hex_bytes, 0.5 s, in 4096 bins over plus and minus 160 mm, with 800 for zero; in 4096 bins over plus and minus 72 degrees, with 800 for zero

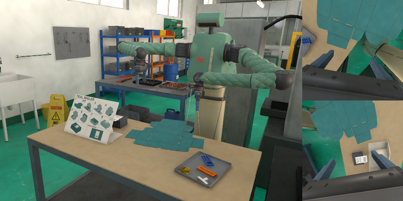R -70 353 1678, 1 100 0, -40 1 -92, 110. L 340 505 1559, 0 100 0, 18 0 98, 110. Base. Camera 745, 1 29 96, 100 -2 0

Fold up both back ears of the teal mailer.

81A8077EC8027E87D8000800800800800800800000800800800
